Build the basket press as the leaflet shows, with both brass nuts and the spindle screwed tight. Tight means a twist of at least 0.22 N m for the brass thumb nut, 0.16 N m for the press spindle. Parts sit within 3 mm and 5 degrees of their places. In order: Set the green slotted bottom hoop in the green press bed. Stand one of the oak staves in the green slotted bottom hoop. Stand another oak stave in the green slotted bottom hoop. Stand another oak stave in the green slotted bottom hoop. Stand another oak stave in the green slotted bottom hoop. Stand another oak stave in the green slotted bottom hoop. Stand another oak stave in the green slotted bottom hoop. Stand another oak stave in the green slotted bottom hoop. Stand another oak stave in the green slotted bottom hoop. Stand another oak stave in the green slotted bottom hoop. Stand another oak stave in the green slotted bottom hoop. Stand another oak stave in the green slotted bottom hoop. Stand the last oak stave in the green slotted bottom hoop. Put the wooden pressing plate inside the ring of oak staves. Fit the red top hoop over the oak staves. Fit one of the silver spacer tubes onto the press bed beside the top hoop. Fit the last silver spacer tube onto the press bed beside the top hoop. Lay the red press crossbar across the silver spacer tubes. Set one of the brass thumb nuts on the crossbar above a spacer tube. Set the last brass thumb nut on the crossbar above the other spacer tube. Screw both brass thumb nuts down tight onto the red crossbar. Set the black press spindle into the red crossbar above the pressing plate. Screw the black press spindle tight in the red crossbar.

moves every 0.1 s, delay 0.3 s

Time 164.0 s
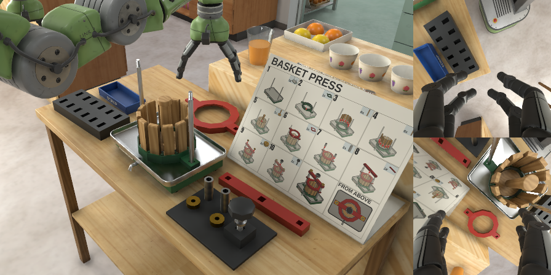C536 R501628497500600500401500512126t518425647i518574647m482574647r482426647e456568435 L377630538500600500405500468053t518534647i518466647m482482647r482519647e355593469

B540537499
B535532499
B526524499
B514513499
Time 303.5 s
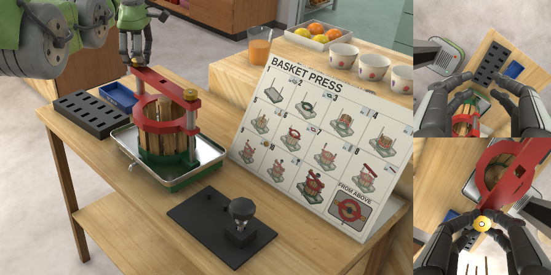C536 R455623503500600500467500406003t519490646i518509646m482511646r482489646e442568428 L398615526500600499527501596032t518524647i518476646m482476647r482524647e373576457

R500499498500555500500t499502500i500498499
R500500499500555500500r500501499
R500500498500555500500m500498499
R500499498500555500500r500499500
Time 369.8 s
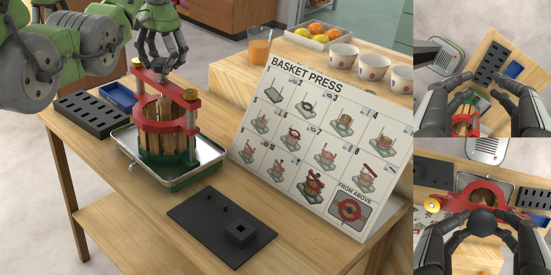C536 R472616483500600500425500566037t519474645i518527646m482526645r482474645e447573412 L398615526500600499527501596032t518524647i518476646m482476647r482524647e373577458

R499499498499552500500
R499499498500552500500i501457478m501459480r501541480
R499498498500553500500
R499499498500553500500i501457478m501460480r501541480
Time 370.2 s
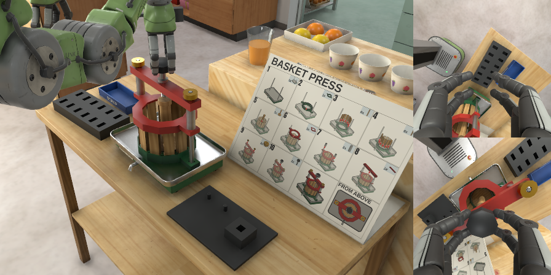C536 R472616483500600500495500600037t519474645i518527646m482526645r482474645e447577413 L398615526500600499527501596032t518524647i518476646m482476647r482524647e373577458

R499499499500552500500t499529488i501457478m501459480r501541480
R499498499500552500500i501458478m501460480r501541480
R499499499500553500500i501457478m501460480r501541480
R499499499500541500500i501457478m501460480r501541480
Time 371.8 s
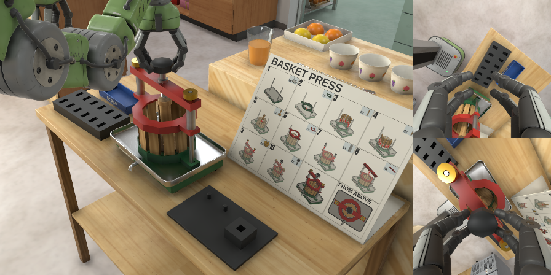C536 R472616483500600500600500508043t519471646i518530646m482530646r482471646e448581415 L398615526500600499527501596032t518524647i518476646m482476647r482524647e373577458

Rt500494501i500507501r500493501
Ri500502500m500503501
R500500498500497500500
R500500498500493500500
R500499498500481500500m500499500
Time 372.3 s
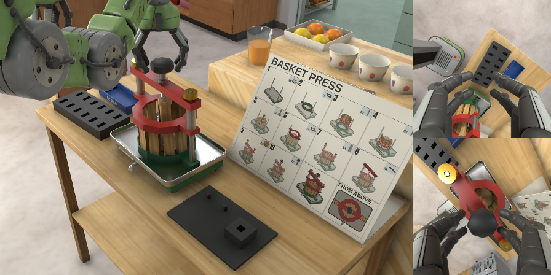C536 R472616483500600500600500508060t519463646i518538647m482538646r482462646e448581415 L398615526500600499527501596032t518524647i518476646m482476647r482524647e373577458

R500499498500464500500
R500499498500452501500
R500499498500449501500
R500499498501449500500
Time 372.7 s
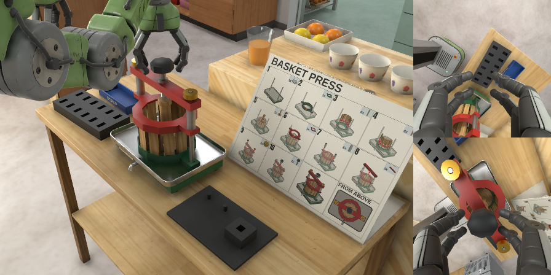C536 R472616483500600500598500521060t519462647i518538646m482539647r482461647e448581415 L398615526500600499527501596032t518524647i518476646m482476647r482524647e373577458

R500499498501448500500
R500499499500448500500
R500499499500449500500
R500500498500449500500
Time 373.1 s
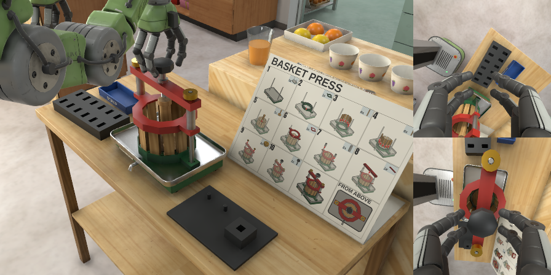C536 R472616483500600500558500581060t519462647i518538646m482538647r482462647e448578414 L398615526500600499527501596032t518524647i518476646m482476647r482524647e373577458

R500499498500449500500
R500499498500449500500
R500499499500449500500
R500500499500448500500
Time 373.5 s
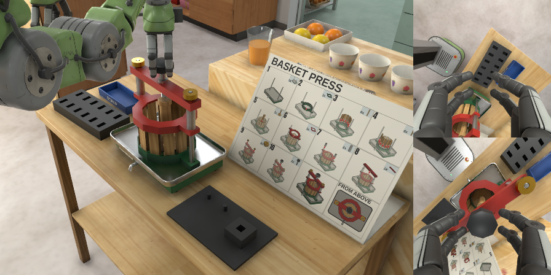C536 R472616483500600500485500599060t519462647i518538646m482538647r482462647e447575413 L398615526500600499527501596032t518524647i518476646m482476647r482524647e373577458

R500500498500448500500
R500499498500449500500
R500499498500449500500
R499499499500448500500
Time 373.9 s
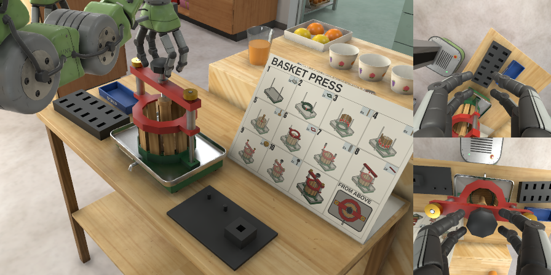C536 R472616483500600500420500560060t519462647i518538646m482538647r482462647e447572412 L398615526500600499527501596032t518524647i518476646m482476647r482524647e373577458

R500499499500448500500
R500499498500449500500
R500499498501449500500
R500499498501449500500
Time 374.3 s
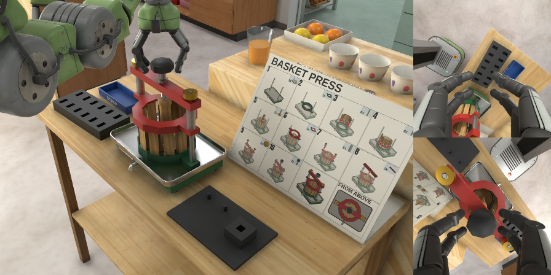C536 R472616483500600500401500488060t519462647i518538646m482538647r482462647e447569411 L398615526500600499527501596032t518524647i518476646m482476647r482524647e373577458

R500499498500448500500
R499500498500449500500
R500499499500449500500
R500499499500460500500
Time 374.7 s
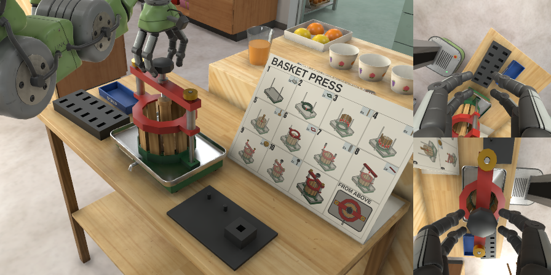C536 R472616483500600500437500422060t519462647i518538646m482538647r482462647e446565410 L398615526500600499527501596032t518524647i518476646m482476647r482524647e373577458

R500499499500480500500
hold
R500499498
hold
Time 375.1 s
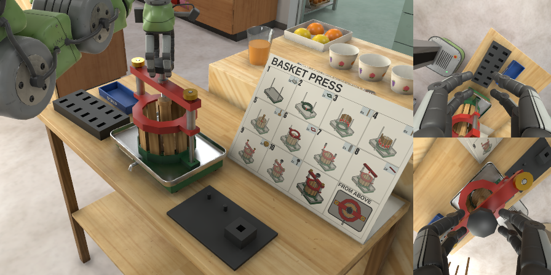C536 R472616483500600500502500400060t519462647i518538646m482538647r482462647e446562410 L398615526500600499527501596032t518524647i518476646m482476647r482524647e373577458

Rt499506500i500495500m500494500r500506500
Rt499511500i500489500m500489500r500511500
Rt500512500i500488500m500488500r500512500
Rt500504499i500494499m500494499r500506499
Rt500514496i500480494m500480494r500520494
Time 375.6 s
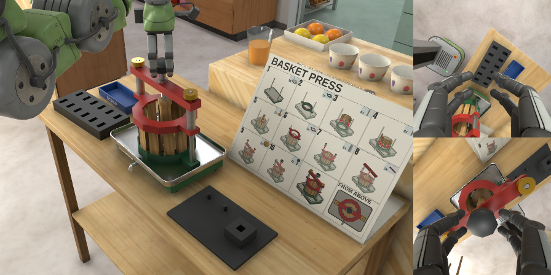C536 R472616483500600500507500400058t519463647i518537646m482537647r482463647e446562410 L398615526500600499527501596032t518524647i518476646m482476647r482524647e373577458

Rt500527489i500463483m500463483r500537483
Rt500534485i500455476m500455476r500545476
Rt500532485i500456477
R500498498500504500500t499531486i500457478m500457478r500543478
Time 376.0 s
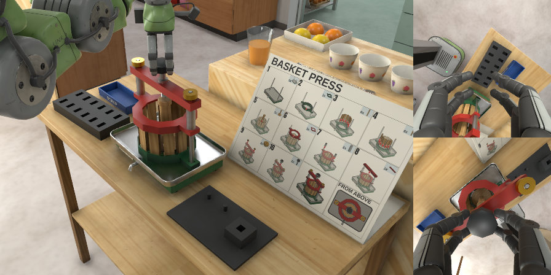C536 R472616483500600500507500400041t518472646i518528646m482528646r482472646e446562410 L398615526500600499527501596032t518524647i518476646m482476647r482524647e373577458

R500498498500512500500t499530487m500458479r500542479
R500498498501525500500i500458479m500459479r500541479e501500501 Le500501501
R500498498501542500500
R500498498500552500500
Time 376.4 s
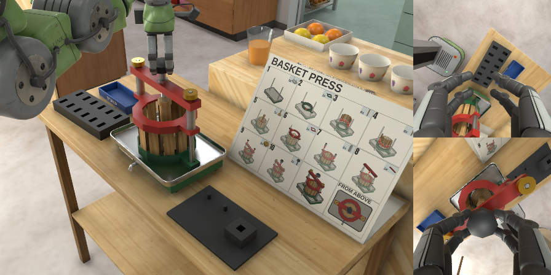C536 R472616483500600499505499400037t519474645i518527645m482526646r482474645e446562410 L398615526500600499527501596032t518524647i518476646m482476647r482524647e373577458

R500498498500555500500
R500498498500556500500
R499498498500556500500t499529488i500459480m500460480r500540480
R499498498500556500500
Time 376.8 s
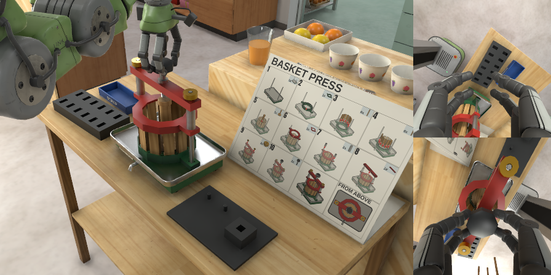C536 R472616483500600500452500413037t519474645i518527645m482526646r482474646e446564410 L398615526500600499527501596032t518524647i518476646m482476647r482524647e373577458

R499498498500556499500
R499498498500556499500
R499498498500556500500
R499498498500556500500
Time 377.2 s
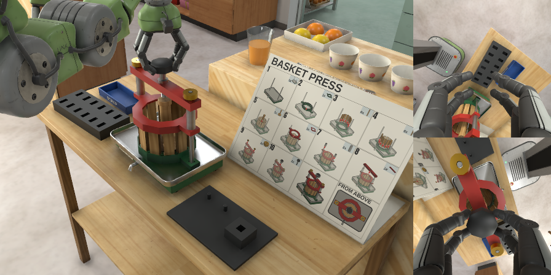C536 R472616483500600500403500477037t519474646i518527645m482526646r482474646e447569411 L398615527500600499527501596032t518524647i518476646m482476647r482524647e373577458

R499498498500556500500
R499498498500555500500e501506503
R499498498500555500500
R499498498500555499500
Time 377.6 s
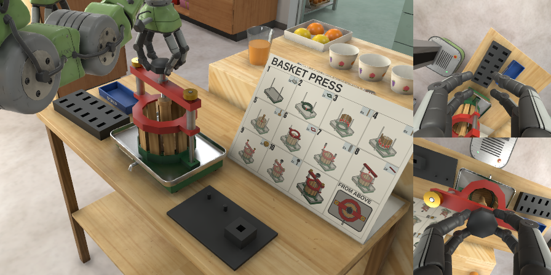C536 R472616483500600500418500557037t519474646i518527645m482526645r482474646e447573412 L398615526500600499527501596032t518524647i518476646m482476647r482524647e373577458

R499498498500556500500e501504503
R499498498500544500500
R499498498500522500500
hold
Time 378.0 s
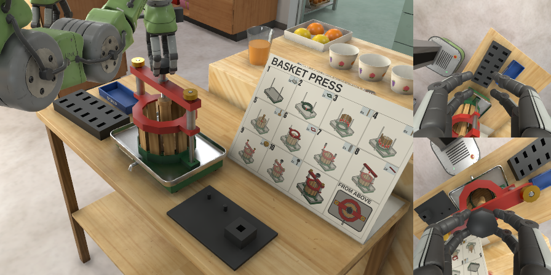C536 R472616483500600500486500599037t519474646i518527645m482526646r482474646e447577413 L398615526500600499527501596032t518524647i518476646m482476647r482524647e373577458

hold
Rt499522492i501468487m501468487r501531487
Rt500508498i500488497m500488497r500511497
Rt500499500i500500501m500500501r500499500
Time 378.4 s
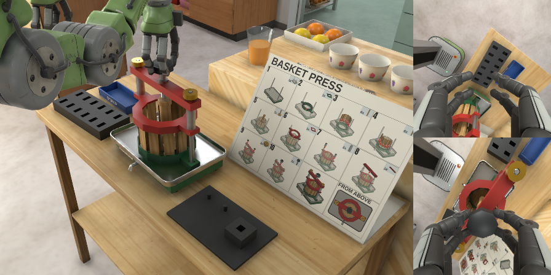C536 R472616483500600500525500597037t519474646i518527645m482526646r482474646e447578413 L398615526500600499527501596032t518524647i518476646m482476647r482524647e373577458

Rt500499500i500501500m500501500
Rt500499500i500501500m500501500r500499500
Rt500498500i500501500m500501500r500499500
Rt500495500i500505500m500505500r500495500
Rt500492500i500509500m500509500r500490500
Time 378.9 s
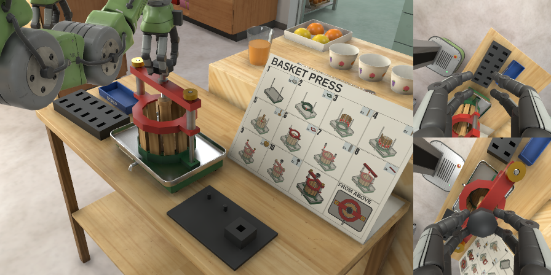C536 R472616483500600500525500597041t519471646i518529646m482529647r482471646e447578413 L398615526500600499527501596032t518524647i518476646m482476647r482524647e373577458

Ri500509500m500509499r500490500
Ri500505500m500505500r500495500
Ri500501500m500501500
hold
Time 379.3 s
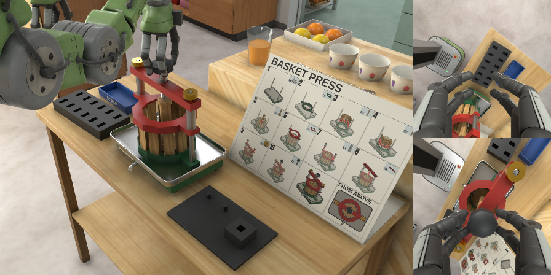C536 R472616483500600500525500597051t519466646i518534646m482534647r482467646e447577413 L398615526500600499527501596032t518524647i518476646m482476647r482524647e373577458

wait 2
R500488499
R500477498
R503472492500502500500
R507476482500504500500
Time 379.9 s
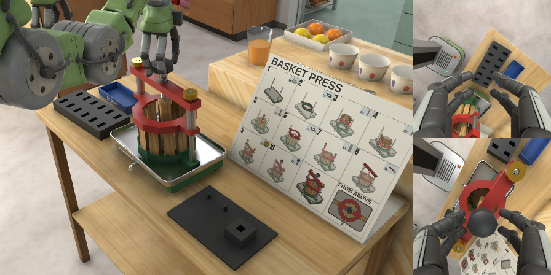C536 R472616483500600500525500597059t519463646i518538646m482538646r482461646e447577413 L398615526500600499527501596032t518524647i518476646m482476647r482524647e373577458

R514486469500507500500
R520496458499511500500
R524502452499513500500
R524503451499513500500
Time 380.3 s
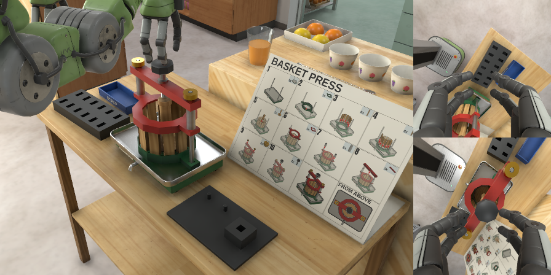C536 R474605478500600501529499596059t519463646i518538646m482538646r482461646e448571411 L398615527500600499527501596032t518524647i518476646m482476647r482524647e373577458

R524504450499513500500
R524504450499513500500
R524504450499513500500
R524504451499513500500
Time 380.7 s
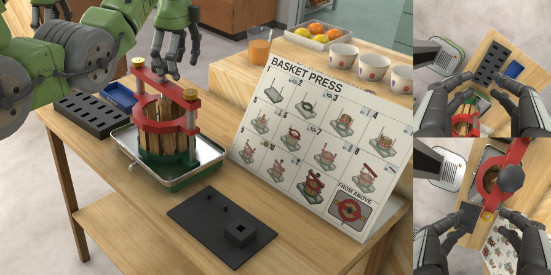C536 R484606458500600501546499589059t519463646i518538646m482538646r482461646e448572397 L398615526500600499527501596032t518524647i518476646m482476647r482524647e373577458

R524504451499513500500
R523504453499512500500
R518503462499509500500
R512502474499507500500
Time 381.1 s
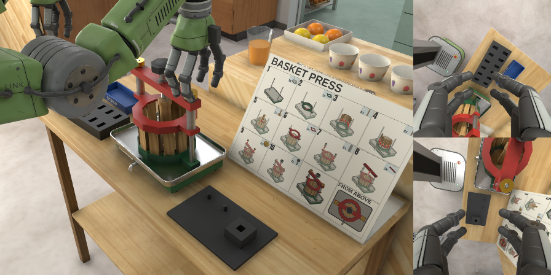C536 R494607438500600501562499578059t519463646i518538646m482538646r482461646e446573384 L398615526500600499527501596032t518524647i518476646m482476647r482524647e373577458

R506501486
hold
hold
hold
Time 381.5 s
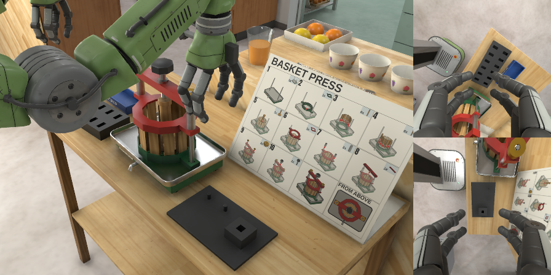C536 R500609423500600501572500570059t519463646i518538646m482538646r482461646e445574378 L398615526500600499527501596032t518524647i518476646m482476647r482524647e373577458

hold
hold
hold
hold
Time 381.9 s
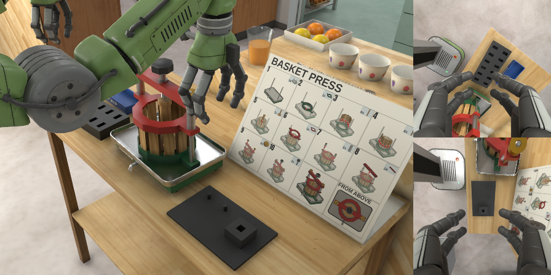C536 R501609423500600500572500570059t519463646i518538646m482538646r482461646e445574377 L398615526500600499527501596032t518524647i518476646m482476647r482524647e373577458

hold
hold
hold
hold
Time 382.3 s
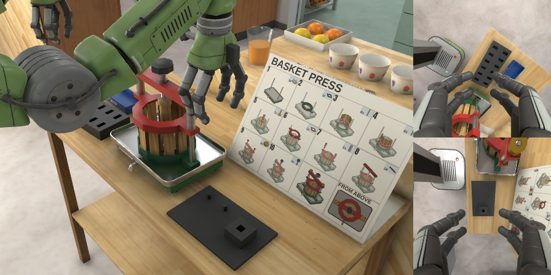C536 R501609423500600500572500570059t519463646i518538646m482538646r482461646e445574377 L398615526500600500527501596032t518524647i518476646m482476647r482524647e373577458

hold
hold
hold
hold
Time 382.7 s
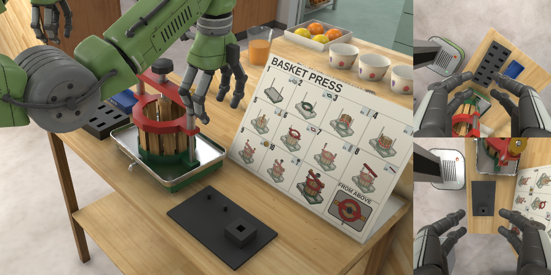C536 R501609423500600500572500570059t519463646i518538646m482538646r482461646e445574377 L398615526500600499527501596032t518524647i518476646m482476647r482524647e373577458

done
